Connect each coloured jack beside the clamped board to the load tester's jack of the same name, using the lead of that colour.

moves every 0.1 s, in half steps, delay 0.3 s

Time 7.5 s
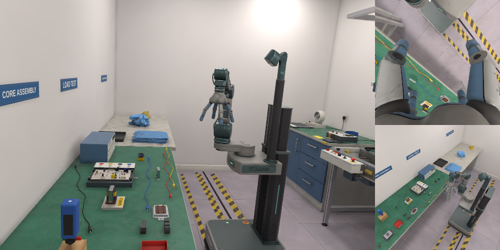C511 R550561650500600500513500401160t500407658i593500658m500593658r407500658e570523714

hold
R500494500
R500480500e500482500
R500464500e500464500
R500454500e500454500
R500454500e500456500
R500460500e499456502
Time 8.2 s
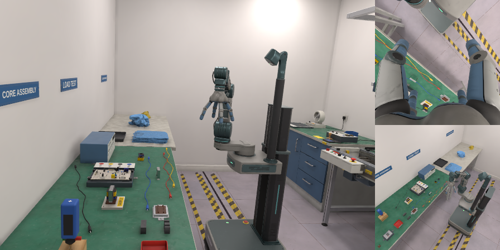C511 R550557650500600500513500401160t500407658i593500658m500593658r407500658e570519713

R500476500e501470503
hold
R500500500
hold
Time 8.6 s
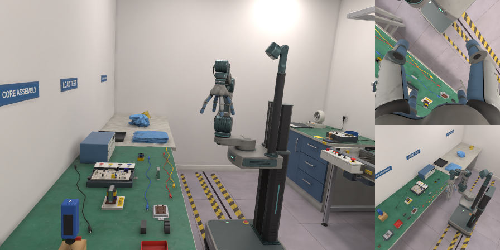C511 R551549650500600500513500401160t500407658i593500658m500593658r407500658e570511714

hold
hold
Rt500506499i501500498m500501498r499500498
Rt500518504i489500503m500489503r511500503
Rt500537506i480500506m500480506r520500506
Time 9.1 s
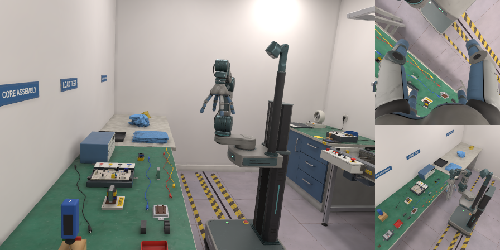C511 R551549650500600500513500401160t500407658i593500658m500593658r407500658e570511714

Rt500536503i480500505m500480505r520500505
Rt500536499i481500504m500479504r521500504
Rt500533495i486500501m500479502r521500502
Rt500527495i489500500m500479501r521500501
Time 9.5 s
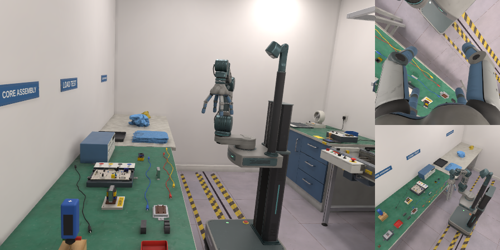C511 R551549650500600500513500401117t500441663i577500662m500577662r423500662e570511714

Rt500516497i491500500m500479500r520500500
Ri492500499m500479499r516500499
Ri492500499m500480497r512500498
Ri493500499m500480496r508500498
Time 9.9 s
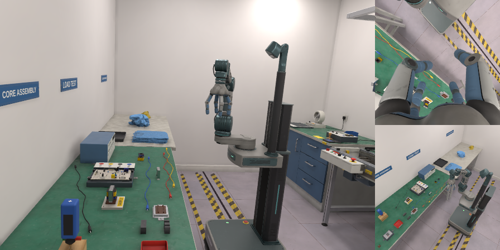C511 R551549650500600500513500401057t500476658i562500663m500553664r447500664e570511714

Ri493500498m500483495r506500497
Ri494500498m500488496r506500497
Ri494500498r506500497 B501500502
Ri494500498r506500497 B504500506
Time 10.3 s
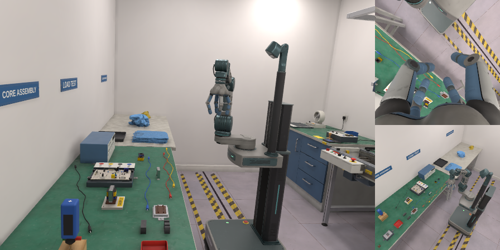C511 R551549650500600500513500401032t500478658i553500662m500529660r460500662e570511714

Ri494500497 B509500513
B515500521
B520501528
B524501534
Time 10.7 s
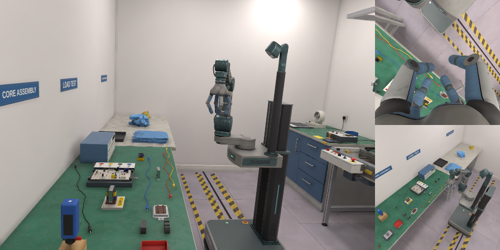C511 R550549648500600500515500401026t500478658i546500659m500523658r466500658e569511712

R501500498 B528501539
B532501545
B536502552
B540502557
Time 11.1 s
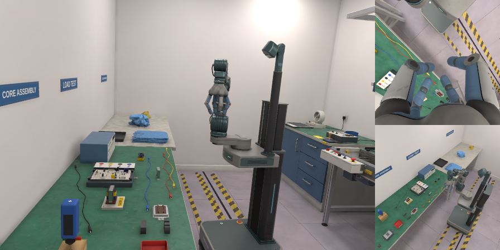C511 R547549639500600500525500403026t500478658i543500657m500523658r467500658e559511705

B544503561
B547503565
B550503569
B552504572
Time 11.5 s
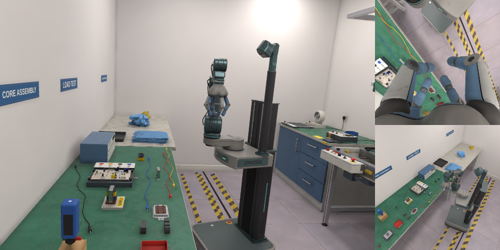C511 R545549623500600500541500409026t500478658i543500657m500523658r467500658e546511690

B555504577
R503500499 B557504578
B558504579
B558505583
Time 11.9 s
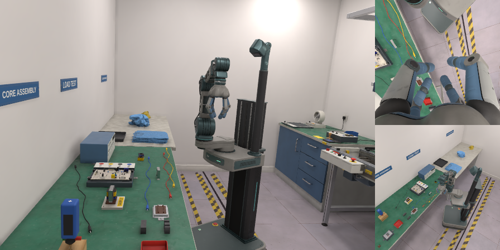C511 R546549602500600500560500420026t500478658i543500657m500523658r467500658e532511667

B559505584
B560505582
B560505581
B558505581
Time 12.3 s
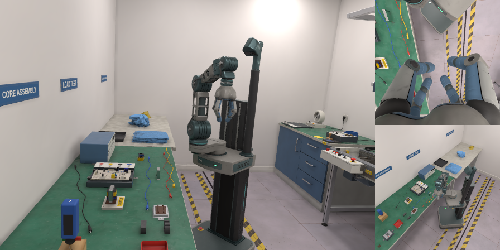C511 R553549579500600500579500438026t500478658i543500657m500523658r467500658e523511639

B557505580
B556505577
B555505575
B552504571
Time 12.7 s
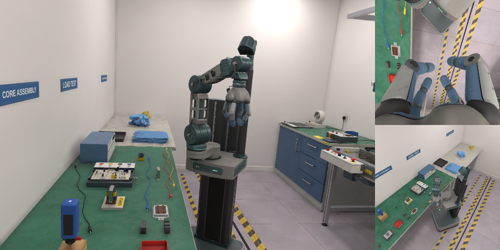C511 R565549559500600500592500460026t500478658i543500657m500523658r467500658e521511609

B549504567
B547504564
R500500500 B544504560
B540503553
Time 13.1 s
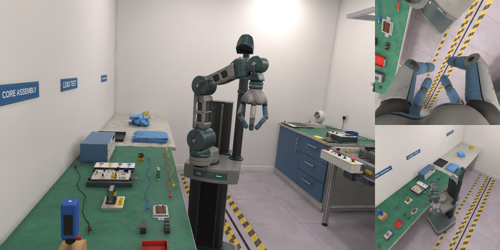C511 R580549543500600500598500481026t500478658i543500657m500523658r467500658e526511582

B536503546
B532502541
B527502535
B523502528
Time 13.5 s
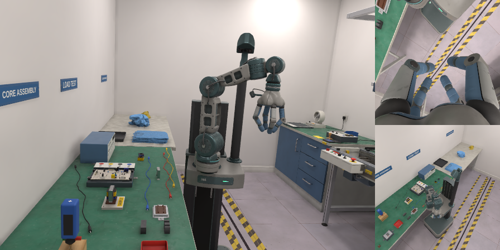C511 R594549534500600500600500499026t500478658i543500657m500523658r467500658e534511563

B518501521
R498500499 B514501514
B509501510
B504501506
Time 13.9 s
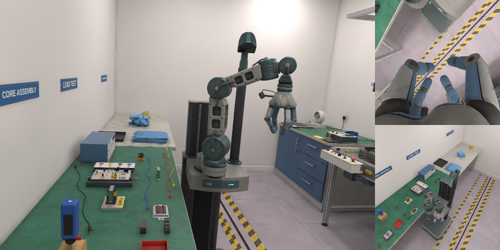C511 R603549530500600500600500509026t500478658i543500657m500523658r467500658e540511552

B507501501
B520501501
B534501499
B541500493
